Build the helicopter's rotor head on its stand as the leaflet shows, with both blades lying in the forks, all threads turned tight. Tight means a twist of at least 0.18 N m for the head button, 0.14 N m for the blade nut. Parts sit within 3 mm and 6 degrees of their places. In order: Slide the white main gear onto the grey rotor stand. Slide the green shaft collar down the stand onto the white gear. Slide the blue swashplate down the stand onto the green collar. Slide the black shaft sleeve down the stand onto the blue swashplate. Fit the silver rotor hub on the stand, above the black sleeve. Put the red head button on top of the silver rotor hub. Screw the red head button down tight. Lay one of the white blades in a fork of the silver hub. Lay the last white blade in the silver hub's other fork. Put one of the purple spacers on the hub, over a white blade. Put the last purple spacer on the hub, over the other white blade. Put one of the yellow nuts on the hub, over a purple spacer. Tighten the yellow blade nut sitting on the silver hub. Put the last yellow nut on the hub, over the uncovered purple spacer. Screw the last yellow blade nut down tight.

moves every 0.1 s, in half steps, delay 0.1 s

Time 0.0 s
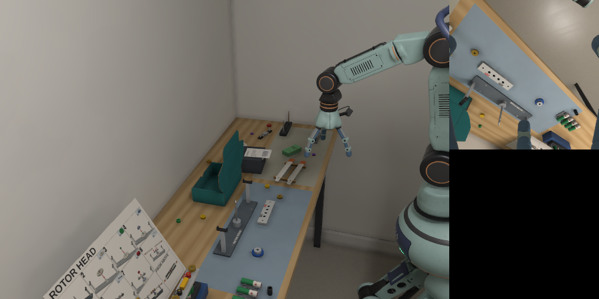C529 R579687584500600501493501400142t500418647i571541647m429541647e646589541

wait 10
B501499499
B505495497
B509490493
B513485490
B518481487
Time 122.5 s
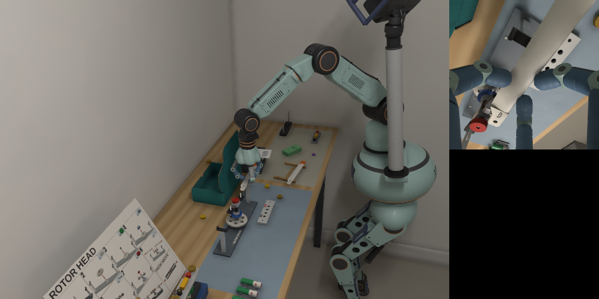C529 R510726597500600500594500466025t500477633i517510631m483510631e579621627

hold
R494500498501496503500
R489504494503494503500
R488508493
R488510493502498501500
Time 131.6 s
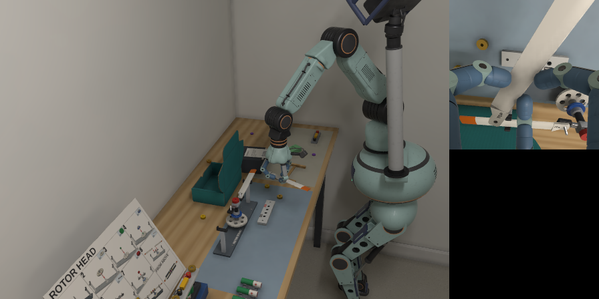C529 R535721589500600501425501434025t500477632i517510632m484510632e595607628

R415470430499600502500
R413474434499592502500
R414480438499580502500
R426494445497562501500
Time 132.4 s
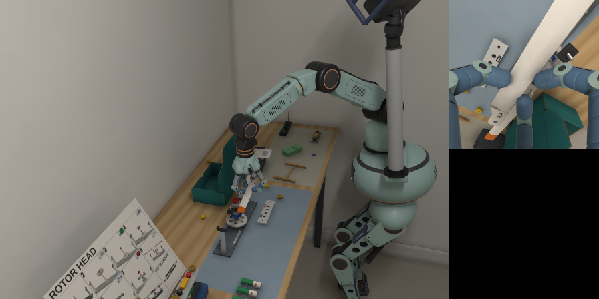C529 R507717566501600500405501530025t500477632i517510632m484510632e577632611

hold
hold
hold
B501502500
B503507500
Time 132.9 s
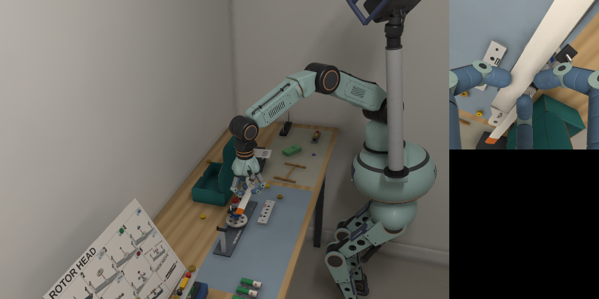C529 R506718565500600500405500531025t500477632i517510632m484510632e577633611

B506513500
B509520500
B512526500
B514531500
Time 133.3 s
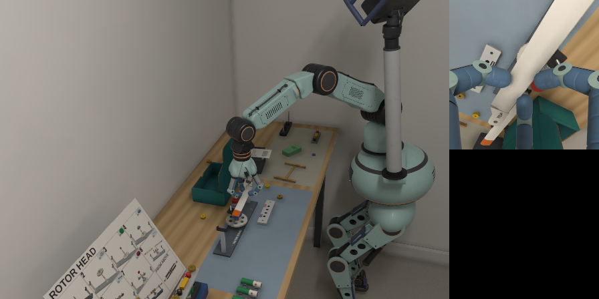C529 R503717562500600500405500531025t500477632i517510632m484510632e573633607

B515533500
B515533500
B515531500
B514529500
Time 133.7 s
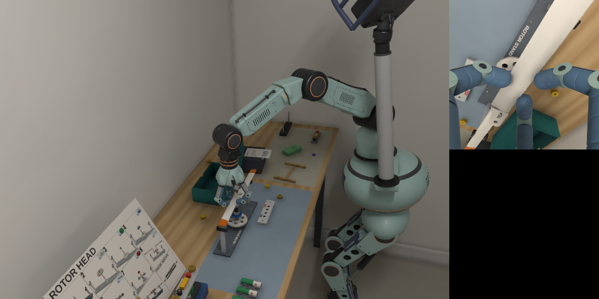C529 R492718550500600500405500531025t500477632i517510632m484510632e562633596

B511524500
B508518500
B505512500
hold
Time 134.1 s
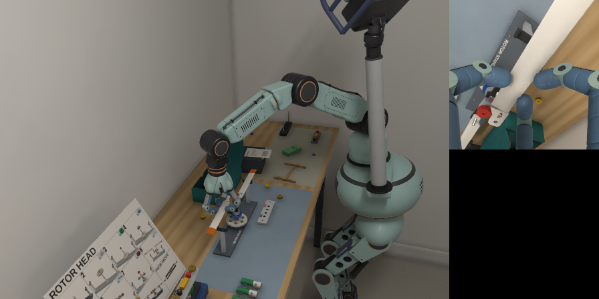C529 R483718541500600500405500531025t500477632i517510632m484510632e554633587

hold
hold
hold
hold
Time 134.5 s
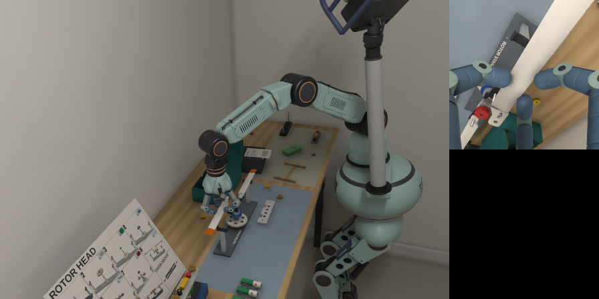C529 R483717541500600500405500531025t500477632i517510632m484510632e553633586

R496506505
R495512513500502500500
R494526515
R495536513500502500500
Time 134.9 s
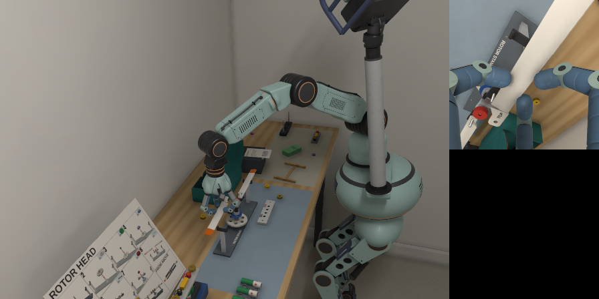C529 R482719542500600500405500532025t500477632i517510632m484510632e553633587

R497534508
R499524504
R500512500
R500504500
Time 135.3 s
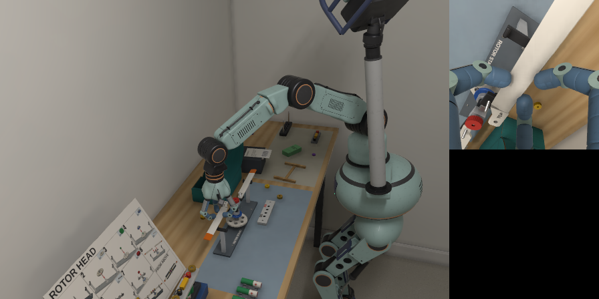C529 R481726544500600500405500533025t500477632i517510632m484510632e551635587

hold
hold
R510502502
R519504505502498501500
R523506506
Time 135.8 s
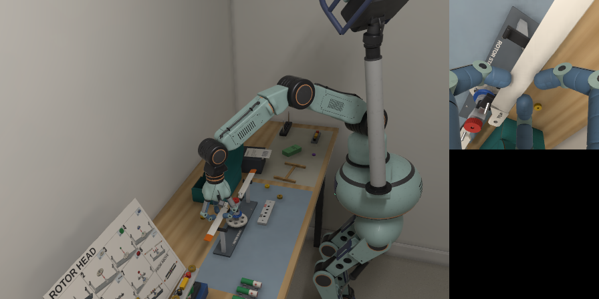C529 R482726544500600500405500532025t500477632i517510632m484510632e551635587

R519508505
R511508504
R504506501
R500506500
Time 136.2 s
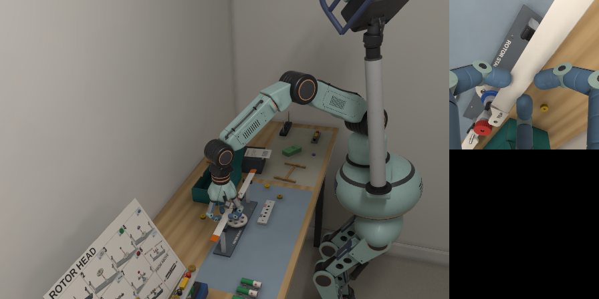C529 R486728545500600501405499532025t500477632i517510632m484510632e553632588

R498506499
R498506499
R500506500
hold
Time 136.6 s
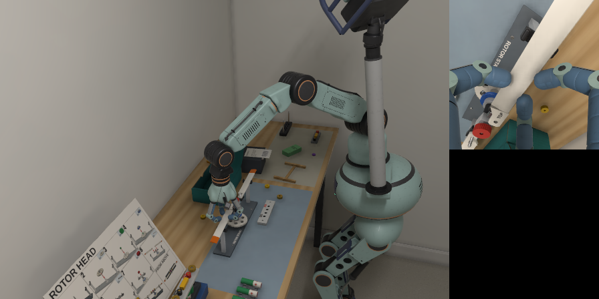C529 R486729545500600501405500532025t500477632i517510632m484510632e553632588

hold
hold
R500502500
R500508500
R500512500
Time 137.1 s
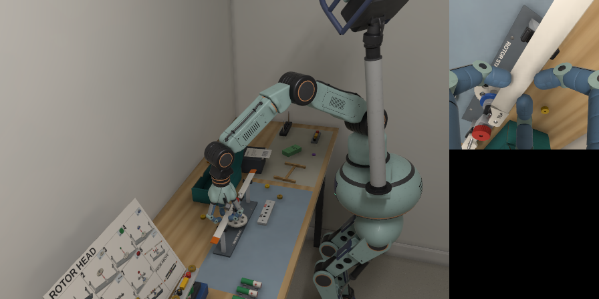C529 R486730545500600501405500532025t500477632i517510632m484510632e553633588

R499512502
R499510502
R500508500
R500506500
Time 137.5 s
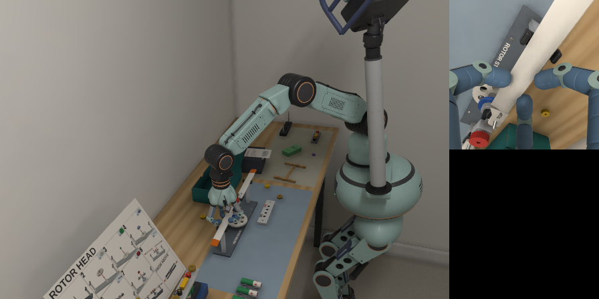C529 R485732545500600501405500532025t500477632i517510632m484510632e552634587

hold
hold
Rm501499499
R500496500t500501500i501500500m499500500
R500490500t500498500i504502501m495502501
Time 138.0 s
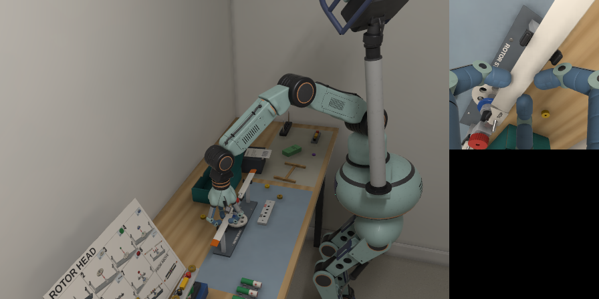C529 R485733545500600501405500532025t500477632i517510632m484510632e552634587

R502482501t500496500i506503501m493503501
R502464505498502499500t500496501i506503501m494503501
R508446514t500502500i500500501m501500500
R520438537500506500500i498499500m502499500
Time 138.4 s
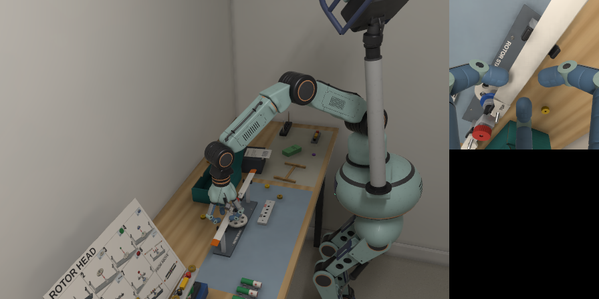C529 R486729546500600500405500532035t500474633i522513633m478512633e553631588

R535442562500508500500
R550454591500512500500
R561472612500516500500
R566486620501520498500
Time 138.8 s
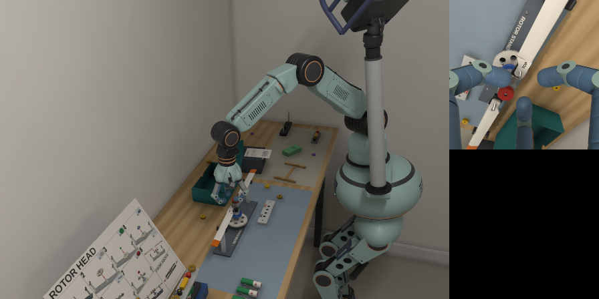C529 R493717559499600500407500538030t500477632i520512633m480512633e561617598

R568498621501522498500
R566506620501524498500
R568512621503528499500
R568516623503532499500
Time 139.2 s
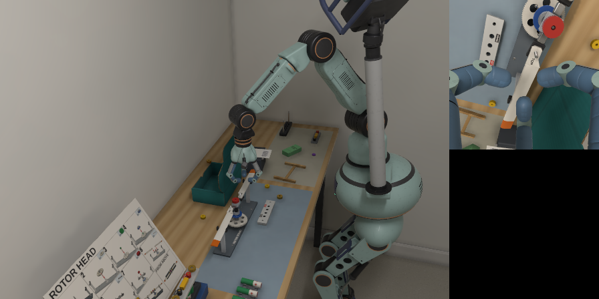C529 R507716585499600499415500552030t500477632i520512633m480512633e573603613

R563516623501534498500
R558518626501538498500
R554518626501544498500
R545518625503548499500
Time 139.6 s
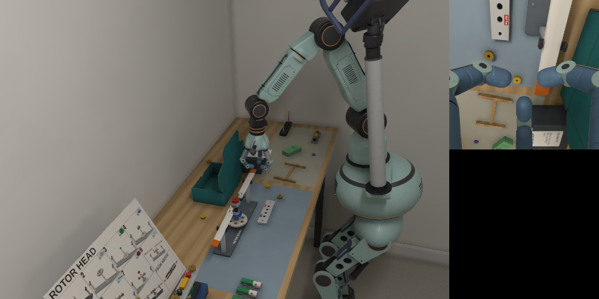C529 R521719612500600499431500572030t500477632i520512633m480512633e583597624

R540518630503552499500
R534520632503554499500
R529520636503556499500
R520520637503556499500
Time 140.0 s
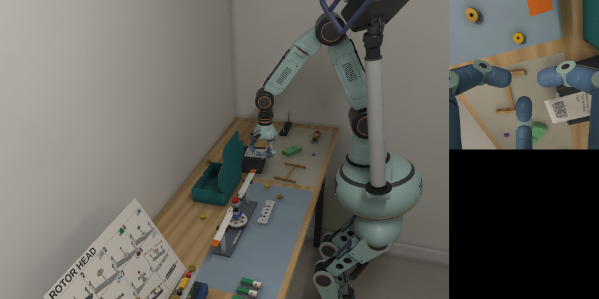C529 R530723640500600499463501593030t500477632i520512633m480512633e587596632

R513520637503554499500
R510520636501550498500
R503518637502546501500
R494520643502542501500
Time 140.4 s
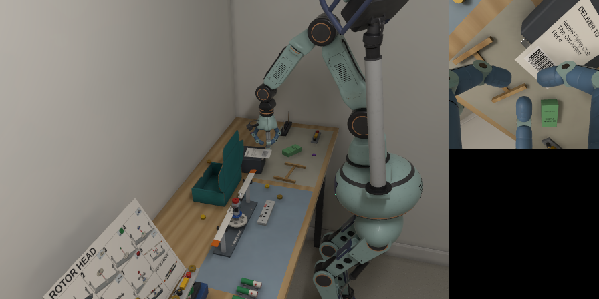C529 R534727670500600498502502600030t500477632i520512633m480512633e583599643

R490520643503538499500
R483520639503534499500
R479522639503530499500
R477522638502526501500
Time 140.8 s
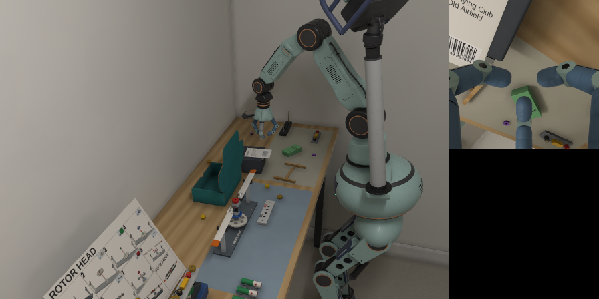C529 R532731700500600499531501595030t500477632i520512633m480512633e577608658

R477524638502522501500
R477526638502518501500
R475528638502516501500
R476530628502514501500
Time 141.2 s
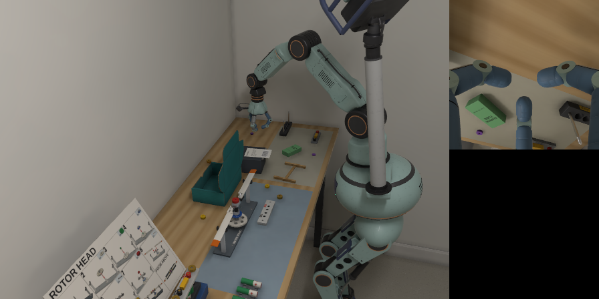C529 R527736730500600499547501588030t500477632i520512633m480512633e572623676

R479532616502512501500
R483534594502508501500
R487534570502504501500
R491530541502502501500
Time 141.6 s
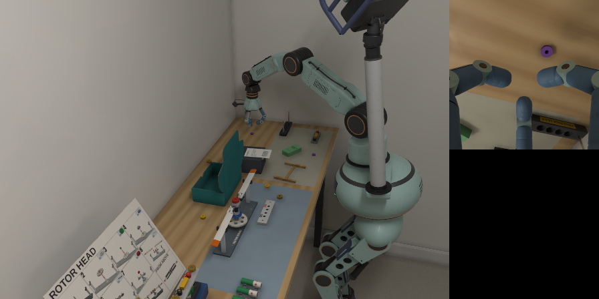C529 R523742754500600498555501584030t500477632i520512633m480512633e569645690

R494524521
hold
R499504502502500501500
hold
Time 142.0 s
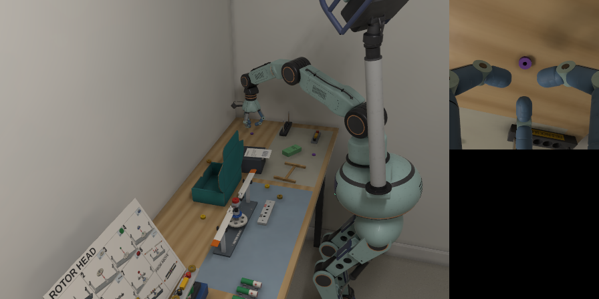C529 R522747760500600499556501583030t500477632i520512633m480512633e568654694

hold
R500510500
R500522500
R501536498
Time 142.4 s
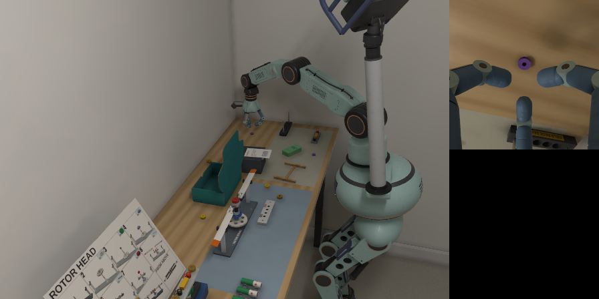C529 R522748760500600500556500583030t500477632i520512633m480512633e568654694

R501542498
R501542498
R500534500t500503500i497498500m503498500
R500524500502500501500t500501499i497498498m503498498
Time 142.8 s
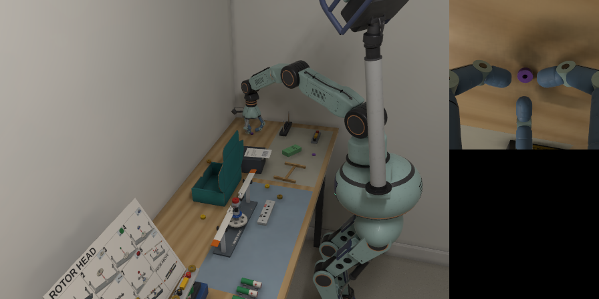C529 R522756760500600499556501583030t500477632i520512633m480512633e568659695

R500514500t500502500i498499500m502499500
R500506500t500501499i498499499m502499499
Rt500501501i500500501m500500501
Rt500501499i498499499m502499499
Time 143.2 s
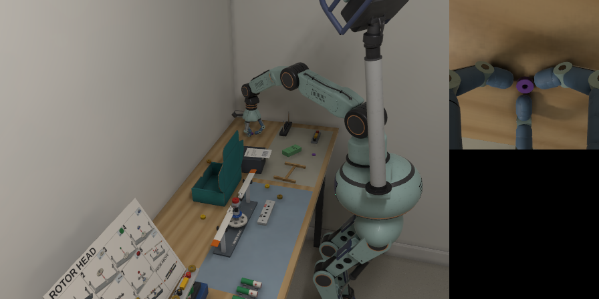C529 R522760760500600500556500583024t500479632i517510632m483510632e567661695

Rt500503499i495497498m505497498
Rt500504498i494497497m506497497
Ri495497498
Rt500502501i499499502m501499502
Rt500499501i502501502m498501502
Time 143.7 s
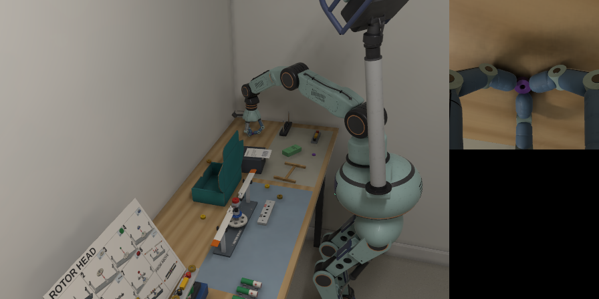C529 R522760760500600500556500583015t500483631i512507630m488507630e567661695

Rt500501500i499499500m501499500
Ri498499498m502499498
Rt500503499i496498498m504498498
R498498499t500503499i496498498
R498492499
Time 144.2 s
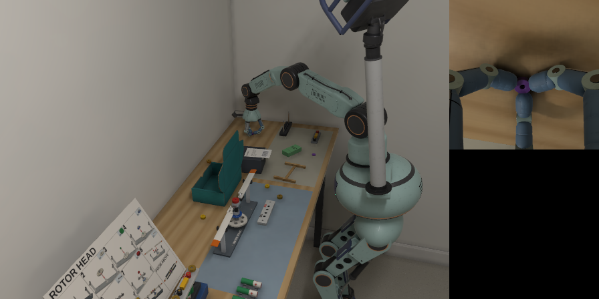C529 R522760760500600500556500583014t500483631i512507631m488507630e567661695

R501482498i498499499m502498499
R503466492i498498499m503498499
R504452482t500503499i496498499m504497498
R511446457
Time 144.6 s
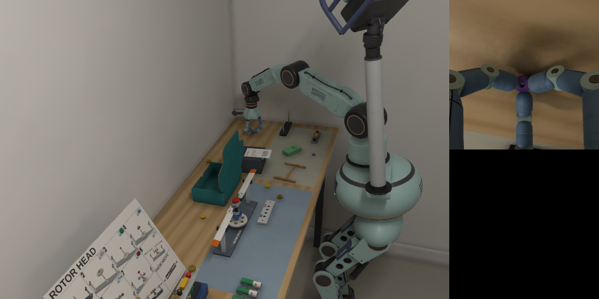C529 R522756760500600500556500583013t500484631i511507631m488507631e568657695

R519448430501498498500t500504498i496498498
R524452405501496498500
R531460388498496499500
R536466375498494499500i496497497
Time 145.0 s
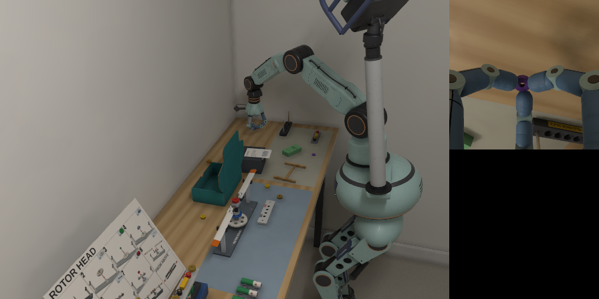C529 R526745746500600501554499584012t500484632i511507632m488507632e570636685

R535470370498492499500
R535472370498490499500
R534476372499488497500
R529480368499486497500
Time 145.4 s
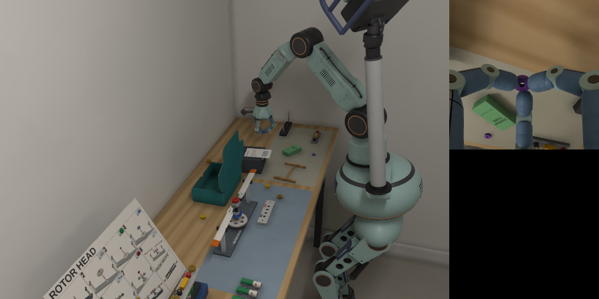C529 R534738718499600501549499587012t500484632i511507632m488507632e575616669

R523480368496482499500
R516480370496476499500
R508480369498470499500
R498478367498464499500
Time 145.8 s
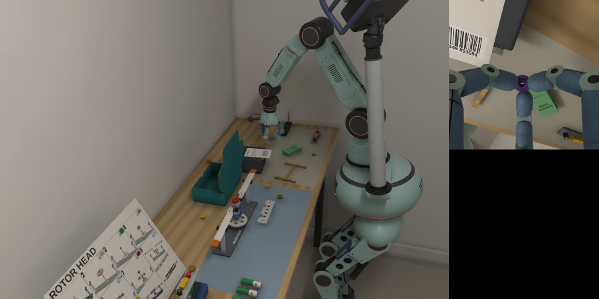C529 R539733689500600501537499593012t500484632i511507632m488507632e581604653

R489478368498460499500
R481480372498456499500
R473480371496452499500
R463480374496450499500
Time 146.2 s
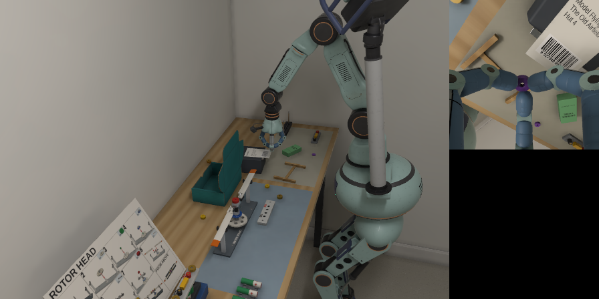C529 R538729660500600501508499600012t500484632i511507632m488507632e586597639

R455480373498448499500
R445480377498452499500
R440480380498456499500
R434482380498460499500
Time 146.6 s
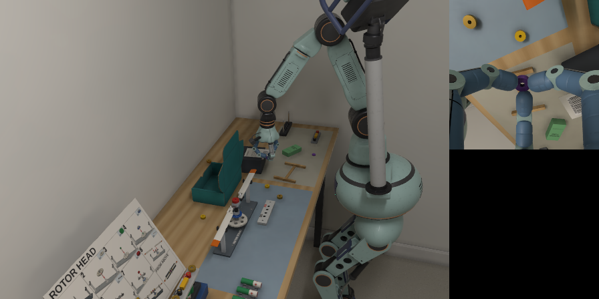C529 R530724633500600501472499596012t500484632i511507632m488507632e586596630

R429484380496464500500
R428486382496468500500
R430488383498470499500
R434492388498474499500
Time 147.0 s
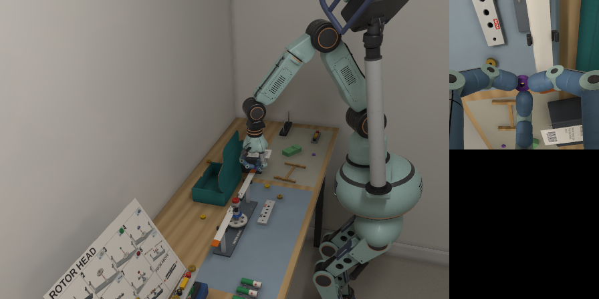C529 R516721607501600501447500585012t500484632i511507632m488507632e578600621

R439498399497480501500
R451508420499486502500m504496497
R463514439499490502500
R478516462497494501500
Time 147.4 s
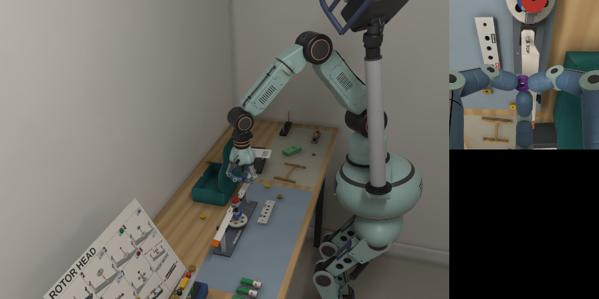C529 R504720586501600501434500575012t500484632i511507632m488507631e568607611

R490516481497496501500
R496510494
R498504499
hold
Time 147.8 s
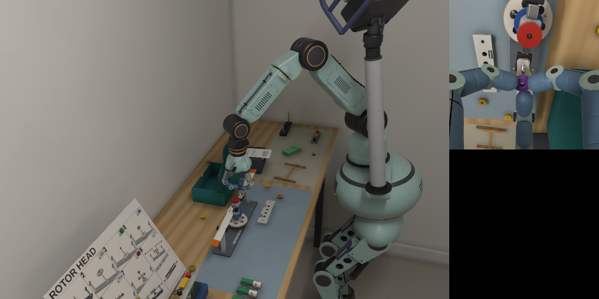C529 R501723580500600500432500573012t500484632i511507632m488507631e565610608

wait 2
R501504498
R499508497
R499508497
R499508497
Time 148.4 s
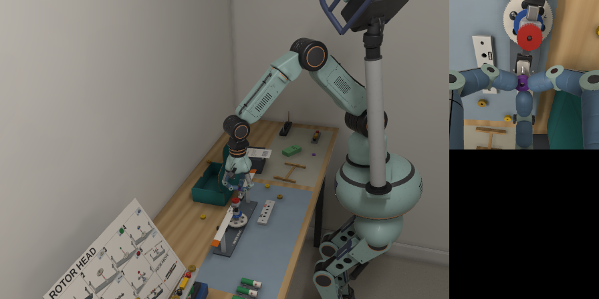C529 R501724580500600500432500573012t500484632i511507632m488507631e565611608

R500508496
R500508496
R500508500
R501508503
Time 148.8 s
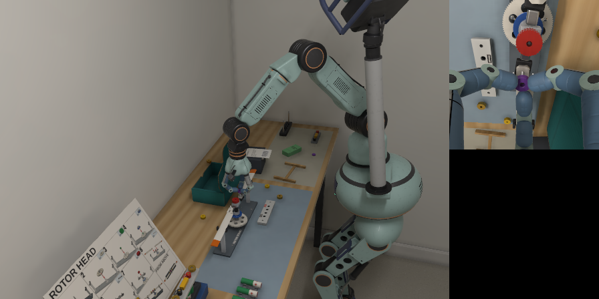C529 R500726579500600500432500573012t500484632i511507632m488507631e564612608

R501506503
R501504503
R501506503
R500506500
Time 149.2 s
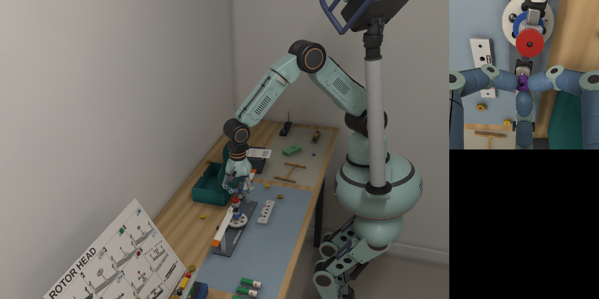C529 R500727580500600500432500573012t500484632i511507632m488507631e563612608

R498508499
R498510499
R500510500
R500510500
